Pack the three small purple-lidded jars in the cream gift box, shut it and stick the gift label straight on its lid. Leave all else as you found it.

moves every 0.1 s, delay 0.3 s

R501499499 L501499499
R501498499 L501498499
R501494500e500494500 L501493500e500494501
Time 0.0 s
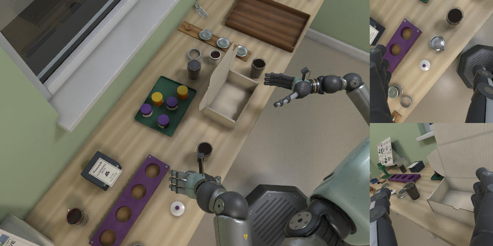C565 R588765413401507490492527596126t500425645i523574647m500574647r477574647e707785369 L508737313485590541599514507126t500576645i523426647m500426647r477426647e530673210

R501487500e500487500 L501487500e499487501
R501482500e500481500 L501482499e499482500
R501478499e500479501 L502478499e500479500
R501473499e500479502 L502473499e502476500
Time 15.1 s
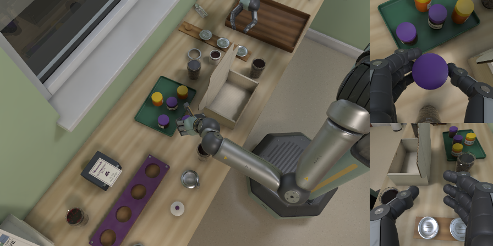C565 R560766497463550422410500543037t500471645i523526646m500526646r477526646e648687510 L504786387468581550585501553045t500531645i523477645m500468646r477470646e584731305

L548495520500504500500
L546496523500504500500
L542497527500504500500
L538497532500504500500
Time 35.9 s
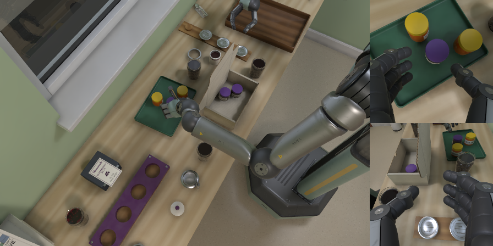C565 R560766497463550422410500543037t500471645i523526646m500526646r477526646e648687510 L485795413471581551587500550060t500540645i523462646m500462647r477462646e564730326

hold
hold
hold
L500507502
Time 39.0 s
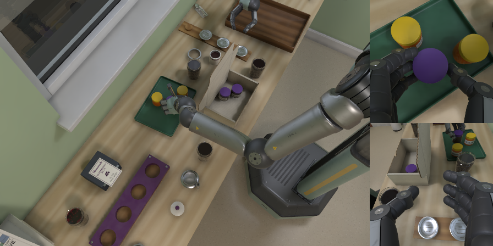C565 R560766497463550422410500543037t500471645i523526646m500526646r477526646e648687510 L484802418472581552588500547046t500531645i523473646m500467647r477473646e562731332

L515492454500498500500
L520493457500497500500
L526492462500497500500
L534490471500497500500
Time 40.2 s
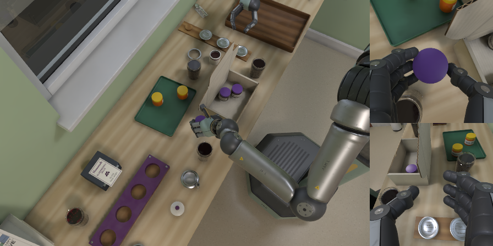C565 R560766497463550422410500543037t500471645i523526646m500526646r477526646e647687510 L519785386467581548582500557046t500531645i523473646m500467647r477474646e592723292

L537498541501498500500
L535498540500498500500
L532498537500498500500
L529498531500498500500e506512518
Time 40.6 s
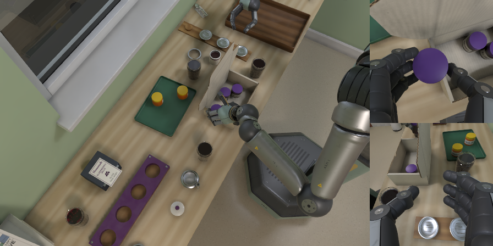C565 R560766497463550422410500543037t500471645i523526646m500526646r477526646e647688510 L535783400464581547579500561046t500531645i523473646m500467647r477474646e599730298

L523498524501498500500e498507512
L512499513e496503506
Le498502503
hold
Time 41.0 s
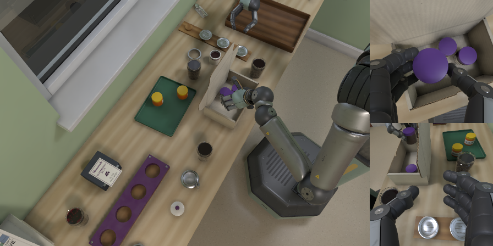C565 R560766497463550422410500543037t500471645i523526646m500526646r477526646e647687510 L549783417463581545577500563046t500531645i523473646m500467647r477474646e604738307

hold
hold
hold
hold
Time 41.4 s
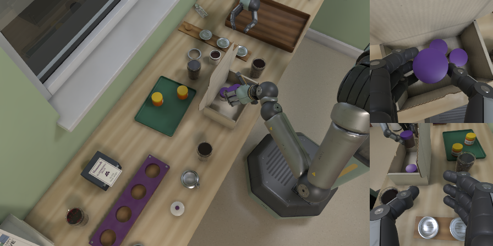C565 R560766497463550422410500543037t500471645i523526646m500526646r477526646e647688510 L551783420463581546577499564046t500531645i523473646m500467647r477474646e603739308

L502500499
hold
hold
L501499499
hold
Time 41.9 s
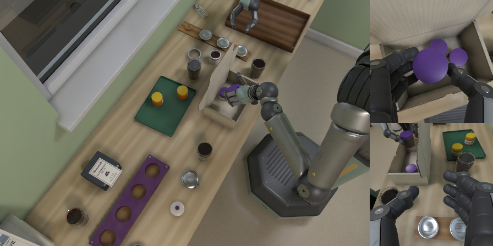C565 R560766497463550422410500543037t500471645i523526646m500526646r477526646e647688510 L551783420463581546577499564046t500531645i523473646m500467647r477474646e603739308

L501503500
L502512501
L502521502
L502528502
L502531501e496501504
L501532500e496502505
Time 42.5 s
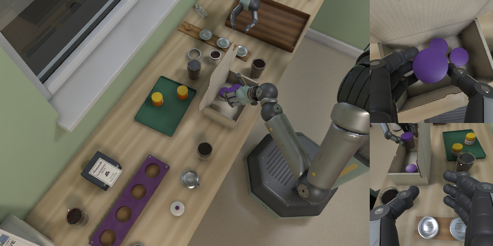C565 R560766497463550422410500543037t500471645i523526646m500526646r477526646e647688510 L552786420463581546577499564046t500531645i523473646m500467647r477474646e603738308

L501528499e499503506
L502524499e501503507
L502518500
L501512500
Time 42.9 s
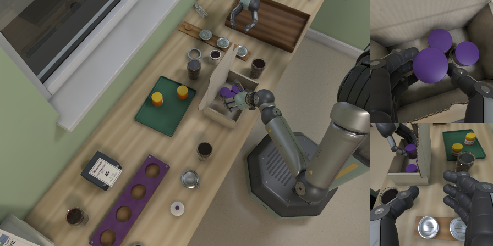C565 R560766497463550422410500543037t500471645i523526646m500526646r477526646e647688510 L552799421463581546577499564046t500531645i523473646m500467647r477474646e601739309

L501506500
L501502499
hold
L501499499499500500500
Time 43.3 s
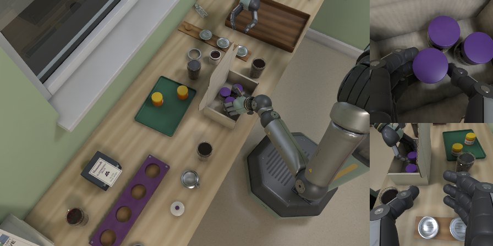C565 R560766497463550422410500543037t500471645i523526646m500526646r477526646e647687510 L552808421463581546577499564046t500531645i523473646m500467647r477474646e602740311

hold
hold
R497501477501497500500 Lt500493499i500503500m500507499r500502500
R493502458501495500500 Lt500501500i500501500m500501500r500501500
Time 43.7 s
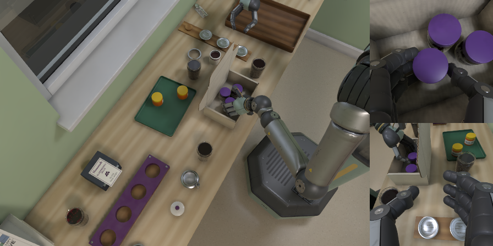C565 R560766497463550422410500543037t500471645i523526646m500526646r477526646e647687510 L552809421463581545577500564046t500531645i523473646m500467647r477474646e602740311

R494500468500496500500 Li500499500m500499500r500499500
R499499489
L501496500t500500499i500498500m500499500r500498500
L501493500t500501500m500499500r500498500
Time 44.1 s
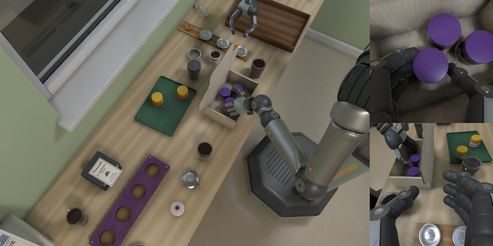C565 R558767488466550421408500539037t500471645i523526646m500526646r477526646e647687510 L552809421463581545577500564047t500532645i523472646m500467647r477473646e602740311

L501485500t500505500i500495500m500495500r500495500
L501478499t500507500i500492500m500493500r500491500
L499470498501501500500i500492500m500495500e496496493
R501499499 L498465496501503500500m500499500e494493490
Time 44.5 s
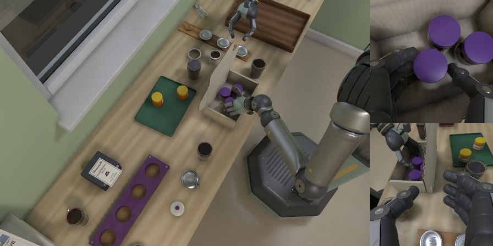C565 R558767486467550420408500538037t500471645i523526646m500526646r477526646e646688509 L552808421463581545577500564050t500533645i523471646m500465647r477472646e602740311

L496464492502506501500m500502500e493491487
L493467488504509501500r500498501e490487483
L490469483505513501500
L488472480506516500500
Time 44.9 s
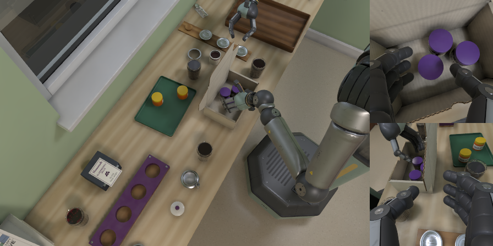C565 R558767486467550420408500538037t500471645i523526646m500526646r477526646e646688509 L551795420463581547578499562061t500539645i523463646m500460647r477464646e601738308

L487473478506518500500
L487474479506518500500
L486473480507518501500
L486474482507517501500
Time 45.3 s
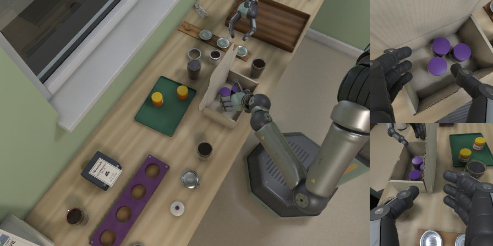C565 R558767486467550420408500538037t500471645i523526646m500526646r477526646e646688509 L547782414471576558588497547060t500540645i523462646m500462647r477462647e594729297

L485472484506517501500
L484471486506517501500
L483470489507518501500
L482471491507518500500
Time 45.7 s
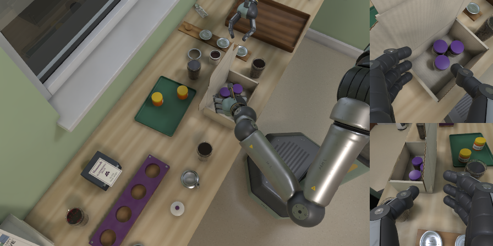C565 R558767485467550420408500538037t500471645i523526646m500526646r477526646e646688509 L541770405488570571597495522060t500540645i523462646m500462647r477462647e584714287

L481470494506517500500
L481471497506517501500
L481472500506517501500
L481473502506516501500
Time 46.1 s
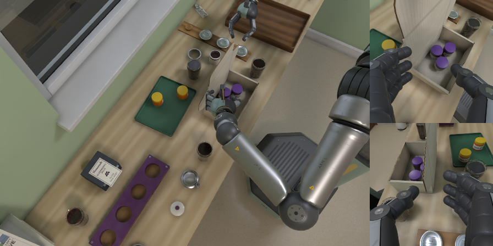C565 R558767485467550420408500538037t500471645i523526646m500526646r477526646e646688509 L534758400507563578600495495060t500540645i523462646m500462647r477462647e575703285

L484478502505513500500
L487482501504510500500e476481515
L494489500503506501500e486488509
hold
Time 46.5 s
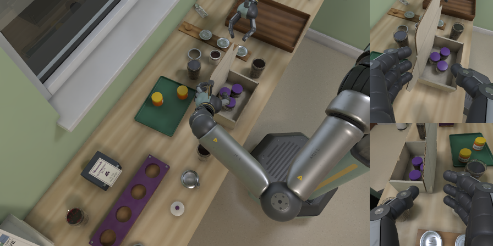C565 R558767486467550420408500538037t500471645i523526646m500526646r477526646e646688509 L525746400526556579595498470060t500540645i523462646m500462647r477462647e561692290

L503499499500500500500
hold
hold
hold
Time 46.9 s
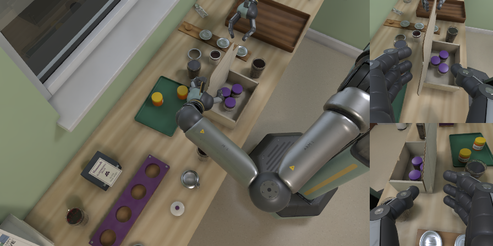C565 R557767486467550420408500538037t500471645i523526646m500526646r477526646e646688509 L521741400533553578592500461060t500540645i523462646m500462647r477462647e554686293

hold
L503499500
hold
hold
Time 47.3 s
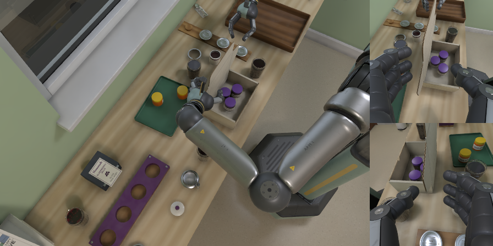C565 R558767486467550420408500538037t500471645i523526646m500526646r477526646e646688509 L521741400533553578592500461060t500540645i523462646m500462647r477462647e554687293

hold
B499504495
B497515483
B494529468
B493537460
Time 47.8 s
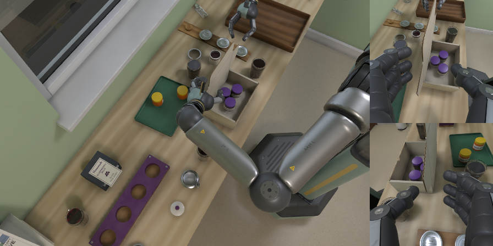C565 R558767485467550420408500538037t500471645i523526646m500526646r477526646e646688509 L521741400533553578592500461060t500540645i523462646m500462647r477462647e554687293

B493535462
L500499496 B495523475
hold
hold
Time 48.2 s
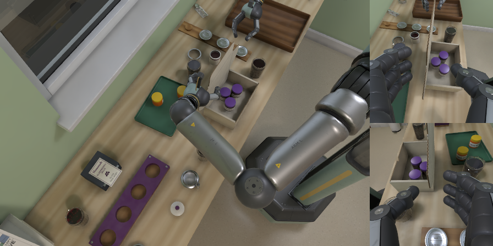C565 R562767486460550423411500546037t500471645i523526646m500526646r477526646e651687502 L518741404539553575589500454060t500540645i523462646m500462647r477462647e542687293

hold
hold
hold
hold
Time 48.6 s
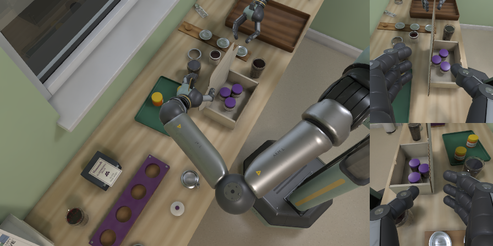C565 R562767484457550425413500550037t500471645i523526646m500526646r477526646e653688497 L515741404543553573586500450060t500540645i523462646m500462647r477462647e535687294

hold
hold
hold
hold
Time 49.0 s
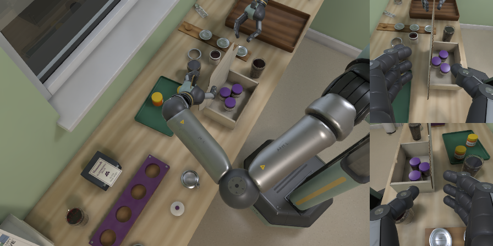C565 R563767485457550425413500550037t500471645i523526646m500526646r477526646e654688497 L516741404543553573586500450060t500540645i523462646m500462647r477462647e535687294

R499503495 L506502506t500497500i500503500m500503500r500503500
R495506489500501500500t500505499i500498500m500498500r500498500 L508507512t500494500i500506500m500506500r500506500
R492509485t500501500i500499500m500499500r500499500 L510510517t500490500i500509500m500509500r500509500
R491510484t500504499i500498500m500498500r500498500 L512511519t500489500i500511500m500511500r500511500
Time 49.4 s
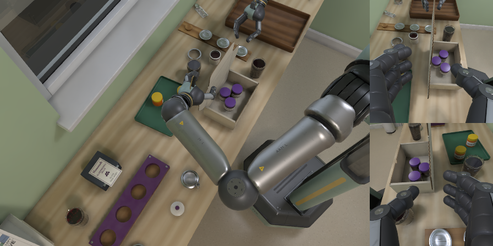C565 R563767485457550425413500550037t500471645i523526646m500526646r477526646e653688497 L516741405543553573586500450060t500540645i523462646m500462647r477462647e535687294

R492510484t500500501i500499500m500499500r500499500 L514511520t500497500i500502500m500502500r500502500
R493509486 L514511519i500501500m500501499r500501499
R494507487t500499500 L512510516t500498500i500502500m500503500r500503500
R496506489 L509508511t500498500i500501500m500502500r500502500
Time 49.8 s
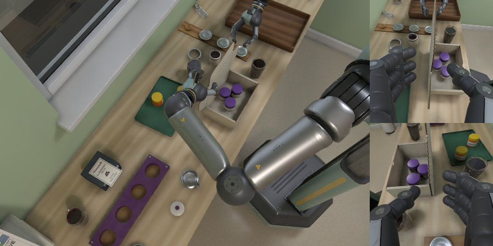C565 R559771479457550425414500550034t500474645i523525646m500525646r477525646e651691495 L519746411543553573586500450044t500532645i523470647m500470647r477470647e534693298

R498502494 L505503506t500492498i500503499m500504499r500504499
L503500501t500498500i500502500m500502500r500502500
Lt500498500i500501500r500502500
R502499499 Lt500494499i500504500m500504500r500504500
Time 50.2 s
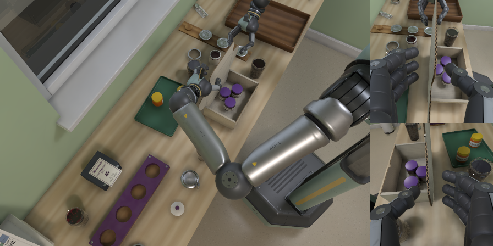C565 R556775474456550425414500551033t500474645i523525646m500525646r477525646e649694492 L524750419543553573586500450039t500530645i523473646m500473647r477473647e535700303

Lt500500501i500500501m500501500r500501500
Li500501500
R502499500 Lt500502501i500499500m500499500
L501499499m500499500r500499500
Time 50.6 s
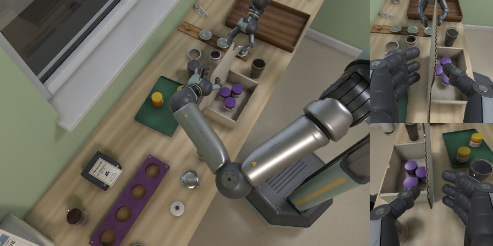C565 R555775473456550425414500551034t500473645i523525646m500525646r477525646e648694492 L524751419543553573586500450033t500526644i523475646m500475647r477475647e535700303

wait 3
Rt500503500i500497500m500497500r500497500 Lt500496500i500503500m500503500r500503500
Rt500504500i500496500m500496500r500496500 Lt500495500i500505500m500505500r500505500
Rt500504500i500496500m500496500r500496500 Lt500495500
Rt500504500i500496500m500496500r500496500 Lt500495500i500505500m500505500r500505500
Rt500504500i500496500m500496500r500496500 Lt500495500i500505500m500505500r500505500
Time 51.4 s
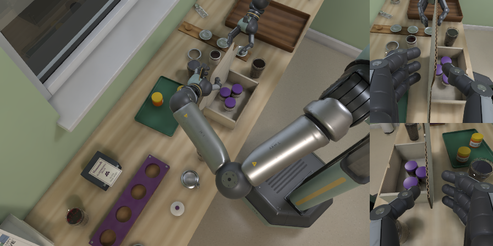C565 R556775473456550425414500551031t500474645i523523646m500523646r477523646e648694492 L524751419543553573586500450031t500525645i523476646m500476646r477477647e535700303

Rt500504500i500496500m500496500r500496500 Lt500495500i500505500m500505500r500505500
Rt500504500i500496500m500496500r500496500 Lt500495500i500505500m500505500r500505500
Rt500504500i500496500m500496500r500496500 Lt500495500i500505500m500505500r500505500
Rt500504500i500496500m500496500r500496500 Lt500495500i500505500m500505500r500505500
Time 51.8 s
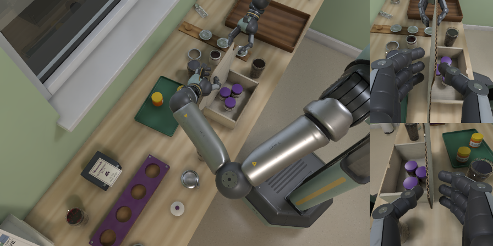C565 R556775473456550425414500551022t500479645i523519646m500519646r477519646e648694492 L524751419543553573586500450019t500519645i523482646m500482647r477483647e535700303

Rt500504500i500496500m500496500r500496500 Lt500495500i500505500m500505500r500505500
Rt500504500i500496500m500496500r500496500 Lt500495500i500505500m500505500r500505500
Rt500504500i500496500m500496500r500496500 Lt500495500i500505500m500505500r500505500
Rt500504500i500496500m500496500r500496500 Lt500495500i500505500m500505500r500505500
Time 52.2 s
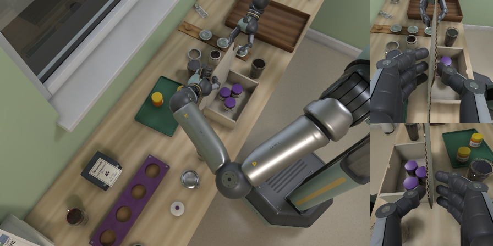C565 R556775473456550425414500551013t500483645i523514646m500514646r477514646e648694492 L524751419543553573586500450008t500514645i523488647m500488647r477488647e535700303

Rt500504500i500496500m500496500r500496500 Lt500499500i500502500m500502500r500502500
Rt500504500i500496500m500496500r500496500 Lt500496498i500501499m500502499r500502499
Rt500504500i500495500m500495500r500495500 Lt500491496i500503498m500503498r500503498
Rt500501500i500499500m500499500r500499500 Lt500489494i500505497m500505497r500505497
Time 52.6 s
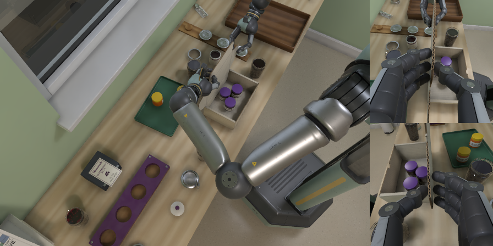C565 R556775473456550425414500551004t500487645i523510646m500510646r477510646e648694492 L524750419543553573586500450000t500510646i523492647m500492647r477493647e535700303

Rt500505498i500498499m500498499r500499499
Rt500509496i500497498m500497498r500497498 Lt500489495i500505498m500506498r500506498
Rt500510495i500496498m500496498r500496498
Rt500510496i500494498m500494498r500495498
Rt500510496
L502499499501500503500
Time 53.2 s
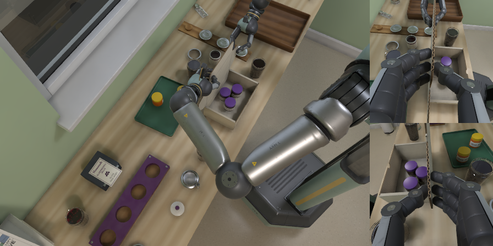C565 R556775473456550425414500551000t500490645i523507646m500507646r477507646e648694492 L524751419543553573586500450000t500509645i523492646m500493646r477493646e535700303

Rr500495498 L504499498503500507500
L506500496506500510500
L508500495508500513500
L508501495509500515500
L508502495510500516500
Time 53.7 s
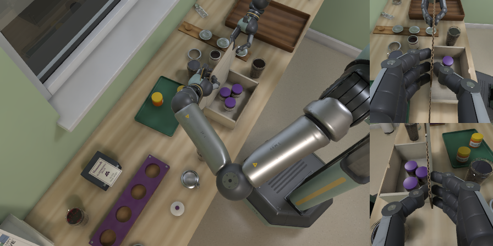C565 R555775473456550425414500551000t500490645i523507647m500507647r477507646e648694492 L524751419540553574586505450000t500509645i523492646m500493647r477494646e535699301

L508502496510500516500i500508497r500503498
L508503496509500516500
L508504496509500516500i500511496r500501499
L508505496510500516500e515504487
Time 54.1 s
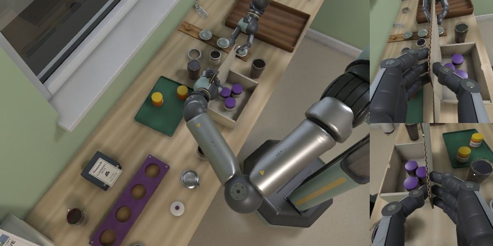C565 R556775473456550425414500551000t500490645i523506646m500506647r477507646e648694492 L527751417529551581583530452000t500509645i523490647m500493647r477495646e540697292

L508506496510500516500
Ri500497498r500493497 L507508496509500517500
L506508496509500517500t500490496r500500501
L506509497509500517500
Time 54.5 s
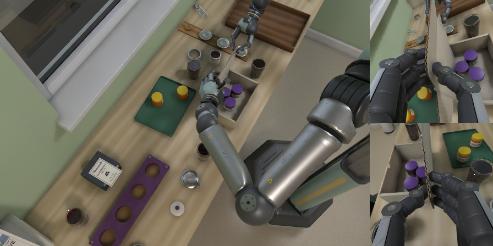C565 R556775473456550425414500550000t500490645i523505646m500506647r477508647e648694492 L529751416518544588573554458000t500509645i523488648m500493647r477496645e547697286

L505510497509500517500t500491496i500513495m500507497
L505510497509500516500
L505510497509500516500
L504509498509500517500r500503498
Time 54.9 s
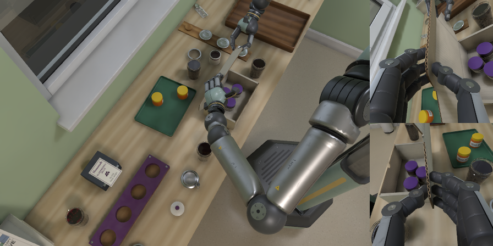C565 R556775473456550425414500550000t500490645i523506646m500506647r477507646e648694491 L531753415508534594557576468000t500508644i523488648m500492647r477495646e555701281

L504510498509500517500
L503510498509500516500
L502509499509500516500
L502509499509499517500
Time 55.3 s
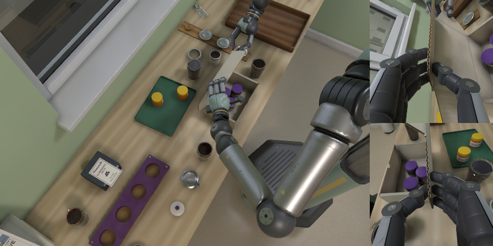C565 R556775473456550425414500551000t500490645i523507646m500507647r477507646e648694491 L532756414501522598537591479000t500508645i523489647m500492647r477494647e562706280

Ri500495498r500495498 L502510499509499516500
L501510499509500516500
L500509500509500516500
L500509500509500516500
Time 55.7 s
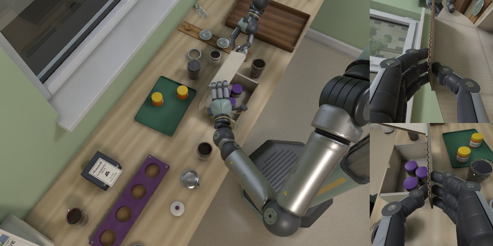C565 R556775473456550425414500551000t500490645i523507646m500507647r477507646e648694491 L533759413498508600514599492000t500508645i523490647m500492647r477494646e567713281

L500508500509500515500
L500507500507500513500
L500505500505500509500
hold
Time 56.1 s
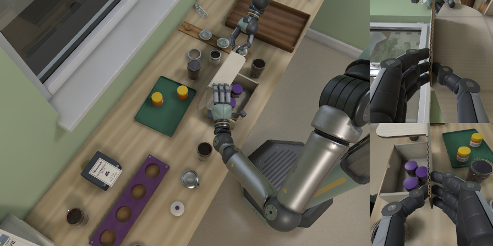C565 R556775473456550425414500551000t500490645i523507646m500507647r477507646e648694491 L533762413497494600491599506000t500508645i523491647m500492647r477493646e570719285

hold
hold
L501498500497499496500t500496498i500505498m500504498r500502499
L501496499494499492500t500499500i500501500m500501500r500501500
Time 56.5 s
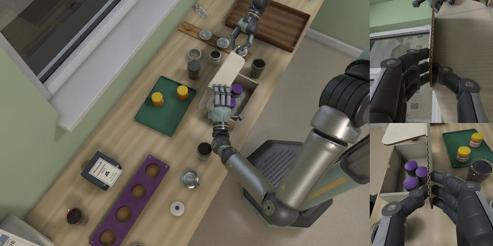C565 R556775473456550425414500551000t500490645i523507646m500507647r477507646e648694491 L533764413499486599478597513000t500508645i523491647m500492647r477493646e570722289

L501494499493500489500t500501500i500499500m500499500r500499500
L501493499491500486500i500499500m500499500
L501492498490500484500t500501500m500499500r500499500
L501491497491500484500i500500499r500499499
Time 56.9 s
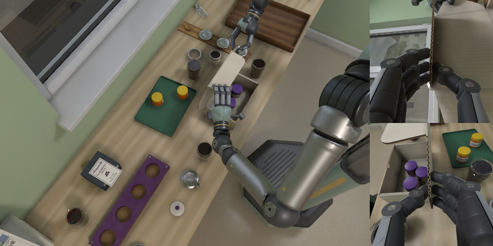C565 R556775473456550425414500551000t500490645i523507646m500507647r477507646e648694491 L533763413497490599484598509000t500509645i523490647m500492647r477493647e570721287

L501491496491500485500t500505500i500496499m500496499r500495499
L500491495490500485500t500509500i500493499m500492499r500491500e488479491
L500490494490500484500t500512500i500489499m500487499r500489501
L499489493491500484500t500513500i500487498m500489499r500488500
